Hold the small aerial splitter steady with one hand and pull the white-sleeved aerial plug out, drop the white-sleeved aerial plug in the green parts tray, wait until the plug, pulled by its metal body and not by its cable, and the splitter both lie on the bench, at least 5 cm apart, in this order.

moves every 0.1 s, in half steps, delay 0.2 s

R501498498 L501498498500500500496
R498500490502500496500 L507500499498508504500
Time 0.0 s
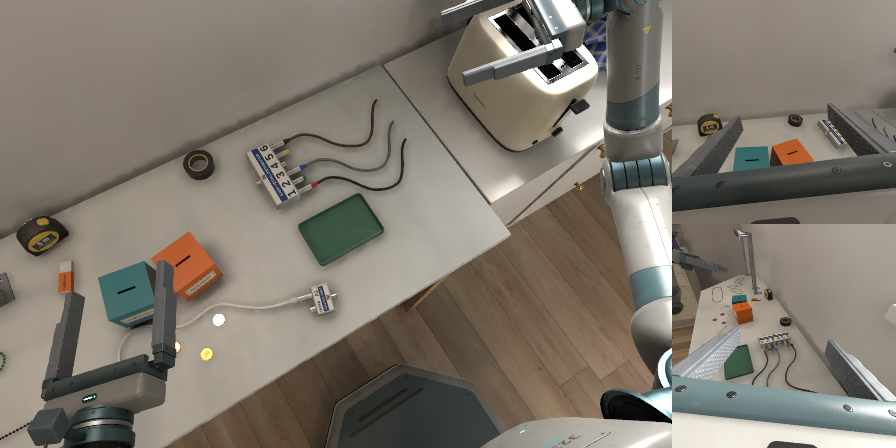C568 R552640382408535484487511599128e646679344 L432652289484527595593472524128e432709187

R492502480503498490494 L516502500494518508492
R485506460505496487500 L530504503488530514500
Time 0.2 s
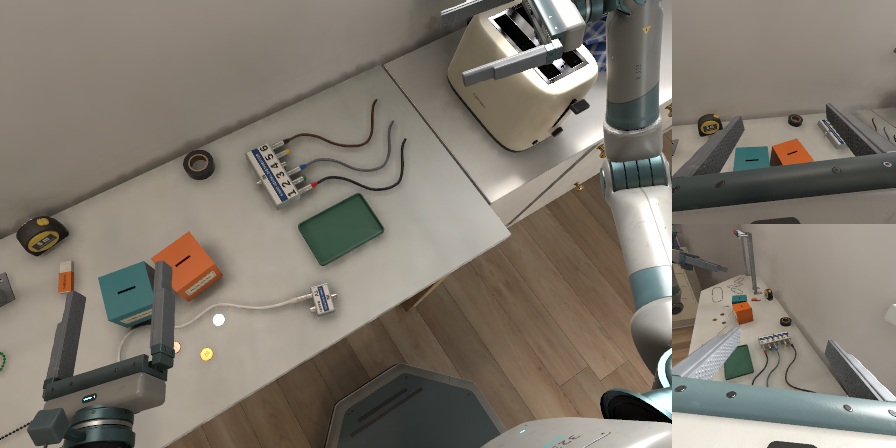C568 R552640382408535484487511599128e645679344 L433652289484527595593472523124e432709187

R476508442507496483494 L543508505484536517488
R465516420507496483500 L557512508483540518500
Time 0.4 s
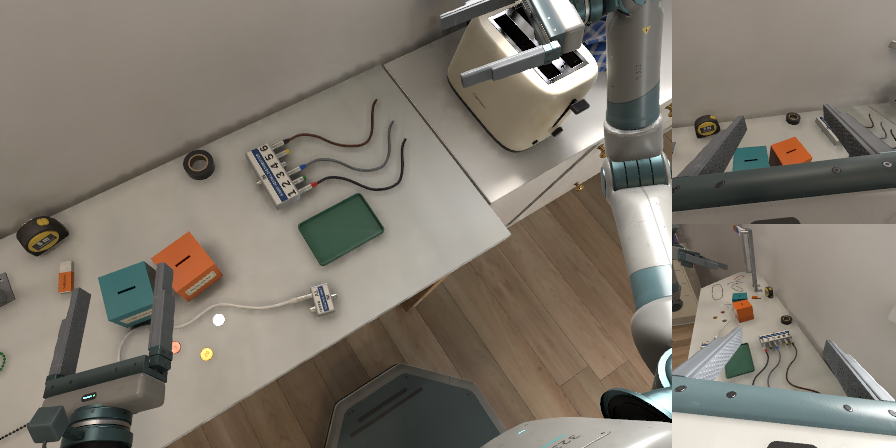C568 R551640379409539484487510599122e645678345 L435652289490529595595476517116e430707186

R456520404508496481494 L570520510483540518487
R449528391507494483500 L578524512483540518500
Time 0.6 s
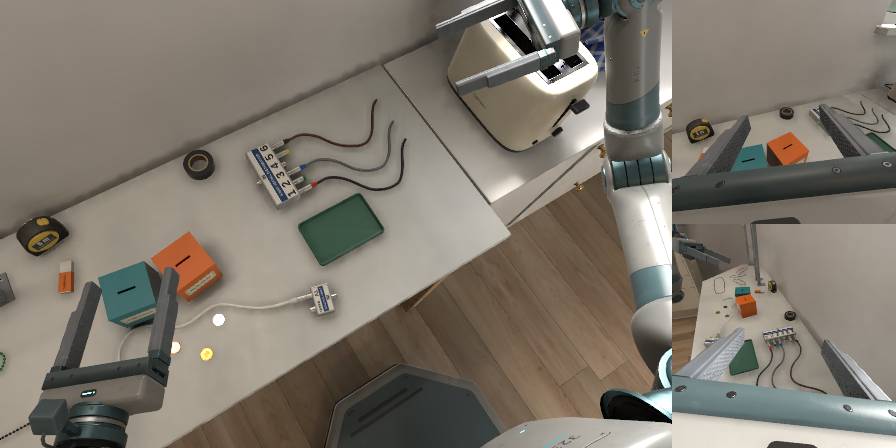C568 R549642374411544484487509599116e645677345 L439653290499534594598482508104e428704185

R447532383507494483494e473510504 L581530514483540518486
R446538381505494482500e466512505 L579534513483540518500
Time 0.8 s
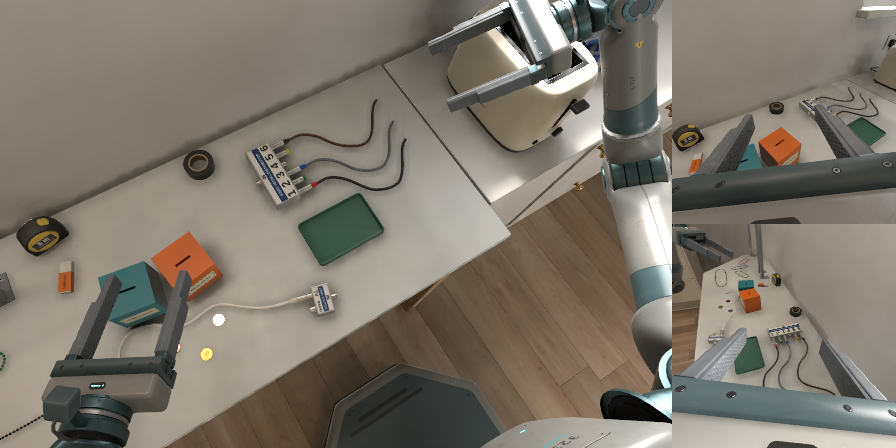C568 R545643367413547484486508599110e645677345 L443655290506537593599486500091e427702185

R446542381505494482494e456510506 L579540513483540518487
R445546382506494480500 L577544509482540517500
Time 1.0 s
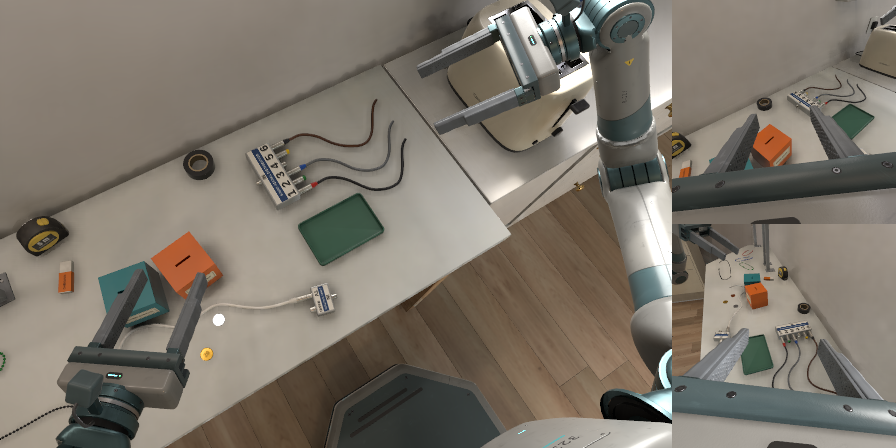C568 R540647356417553484485507599104e642678345 L452658292516543589599492486077e425699188

R446552385508494481494 L575548508482542517487
R446556388507494483500 L571552506483542516500
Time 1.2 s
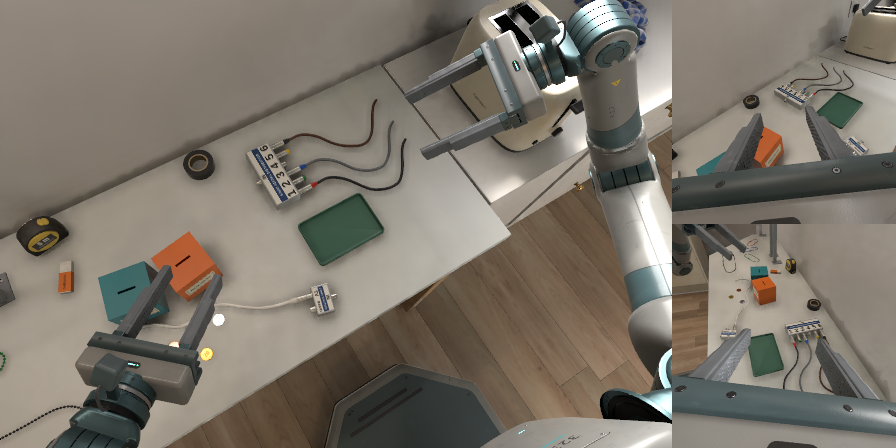C568 R535651346420558483484506599098e639679346 L458662293523548584597497476064e424698190

R448560389507494483494 L569554507484542517487
R449564391505494482500 L564558507483540518500
